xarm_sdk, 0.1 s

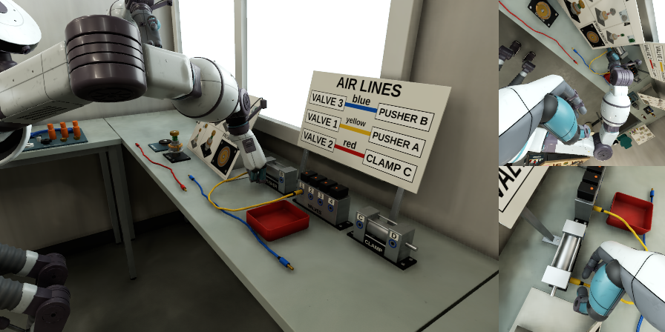R 787 -332 900, 28 53 -80, -4 -83 -56, 9, tips 24 37 133, 26 79 135, 9 53 90. L 560 -139 1321, -19 -98 3, 1 3 100, 25, tips 21 -35 153, 30 -81 155, 6 -81 155. Camera 278 -1185 1320, 47 80 -37, 86 -50 0
right.set_servo_cartesian([787.0, -332.4, 899.6, -145.0, -12.1, -11.2])
right.set_gripper_position(62)
right.move_thumb(24.2, 37.3, 133.3)
right.move_index(26.1, 79.2, 135.1)
right.move_middle(8.6, 53.4, 89.8)
left.set_servo_cartesian([560.1, -139.2, 1320.6, 88.5, 0.3, -11.0])
left.set_gripper_position(179)
left.move_thumb(21.3, -35.3, 153.1)
left.move_index(29.6, -80.9, 154.5)
left.move_middle(6.1, -80.5, 154.5)

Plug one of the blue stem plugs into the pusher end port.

right.set_servo_cartesian([777.8, -333.9, 916.5, -145.1, -12.0, -11.2])
right.set_gripper_position(96)
right.move_thumb(24.2, 33.9, 133.7)
right.move_index(25.7, 82.6, 135.3)
right.move_middle(8.6, 54.0, 93.2)
left.set_servo_cartesian([559.3, -139.8, 1320.9, 88.5, 0.3, -11.1])
left.move_index(29.6, -81.1, 154.6)
